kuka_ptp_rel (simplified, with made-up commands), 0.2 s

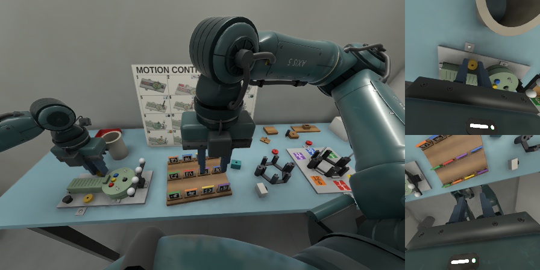R joints 106 37 -76 131 -64 99 -66, 274 -107 177, 0 0 -100, -28 -96 0, 33. L joints 86 45 -85 101 88 -93 40, 468 200 43, 0 0 -100, -27 -96 0, 20. Torso joints 258. Base. Head -19 40. Camera 110 -27 415, 72 -25 -64, -32 -95 0

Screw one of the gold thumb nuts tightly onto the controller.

L: PTP_REL {A1 2.22, A2 -0.40, A3 1.70, A4 -0.12, A5 2.19, A6 -2.90, A7 2.40}
L: GRIP(12.8)
